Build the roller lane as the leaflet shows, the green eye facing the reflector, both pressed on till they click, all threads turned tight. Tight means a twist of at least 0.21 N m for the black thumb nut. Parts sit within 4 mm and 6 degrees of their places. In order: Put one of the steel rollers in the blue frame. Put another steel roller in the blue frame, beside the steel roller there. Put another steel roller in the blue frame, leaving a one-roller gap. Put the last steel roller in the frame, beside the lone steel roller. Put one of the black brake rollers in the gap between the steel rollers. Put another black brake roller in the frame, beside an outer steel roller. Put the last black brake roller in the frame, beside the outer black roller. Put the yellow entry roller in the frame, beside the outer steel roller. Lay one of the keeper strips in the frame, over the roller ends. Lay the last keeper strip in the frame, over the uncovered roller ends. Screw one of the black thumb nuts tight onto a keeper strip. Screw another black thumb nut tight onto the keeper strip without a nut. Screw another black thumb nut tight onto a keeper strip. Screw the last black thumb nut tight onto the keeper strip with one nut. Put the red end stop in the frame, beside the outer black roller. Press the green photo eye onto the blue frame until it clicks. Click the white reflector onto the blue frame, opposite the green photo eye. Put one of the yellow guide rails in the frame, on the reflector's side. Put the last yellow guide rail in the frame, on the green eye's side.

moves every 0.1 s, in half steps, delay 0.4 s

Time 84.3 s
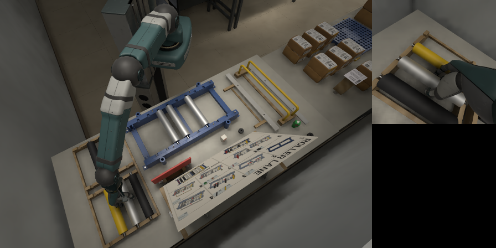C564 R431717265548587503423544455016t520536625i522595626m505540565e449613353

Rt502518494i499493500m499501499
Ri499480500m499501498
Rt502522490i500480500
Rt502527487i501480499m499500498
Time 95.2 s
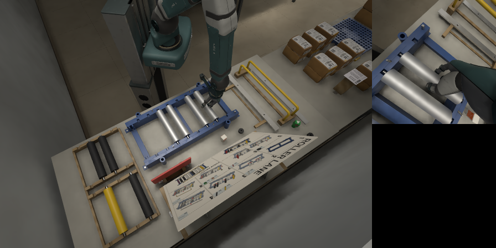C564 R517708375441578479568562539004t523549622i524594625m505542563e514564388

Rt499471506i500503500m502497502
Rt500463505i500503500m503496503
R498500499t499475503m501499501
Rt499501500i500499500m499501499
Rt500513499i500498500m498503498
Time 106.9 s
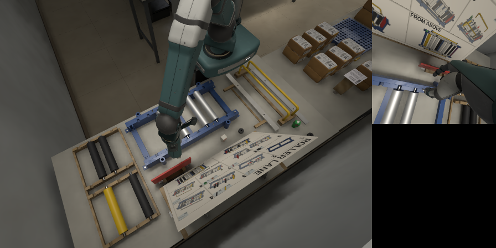C564 R478684310501586551489550414017t521536625i521596626m506540564e505563366

R424536423479562497500
R423542426478562495500
R423548428478562495500
R432550438480554494500
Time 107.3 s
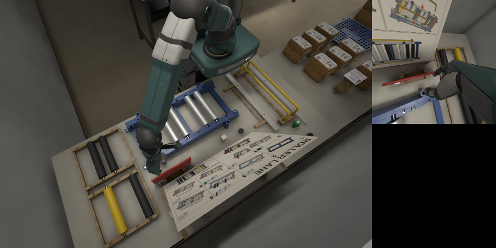C564 R465688295520591537456542421017t521536625i521596626m506540564e497574359

R445550451483542496500
R467542473487524499500
R485532489494510499500
R496516499
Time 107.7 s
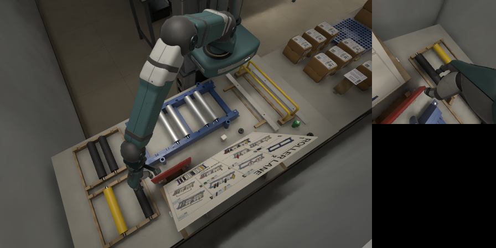C564 R450697279535593511426535443017t521536625i521596626m506540564e489590353

R500506500
hold
hold
hold
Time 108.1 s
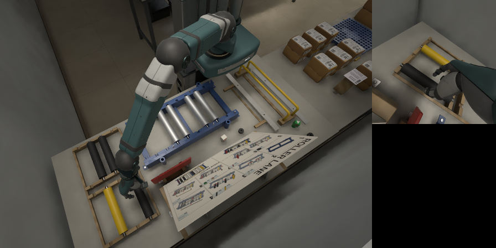C564 R444704273538593500418533453017t521536625i521596626m506540564e487598351

R500500500500500500500
R500510500
R498530499
R497546497
R497552497
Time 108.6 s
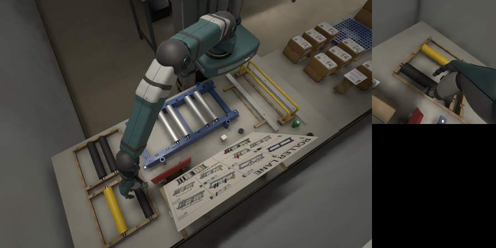C564 R444705273537593500418533452017t521536625i521596626m506540564e487598351

R500546500
R503532503
R502518501
hold
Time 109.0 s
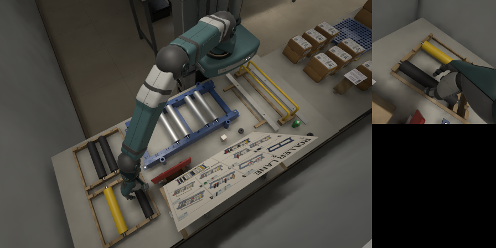C564 R443713273538593500418533453017t521536625i521596626m506540564e486604350

hold
Rm499500499
hold
Rt501518494i500487501
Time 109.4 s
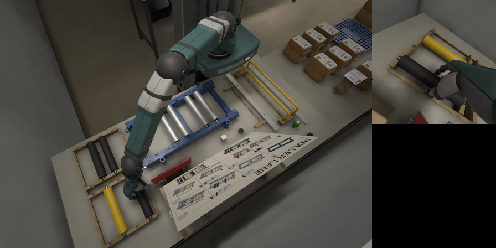C564 R444717273537593499418533452017t521536625i521596626m506540564e485607349

Ri500480501m500500501
Rt501517493i500480500m501500501
Rt502525488i500480499m501499501
Rt502528487m502499502
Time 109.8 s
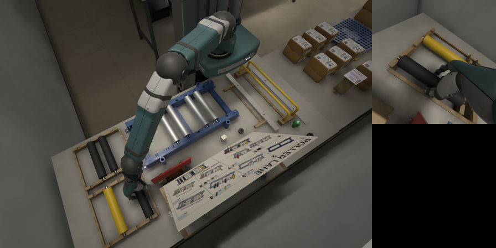C564 R443717273537593500418533452012t521540624i521592626m505540563e485607349

Rt503527487
Rt504526487m501501500
R502502500t505526487m500502499
Rt506525487m499503498
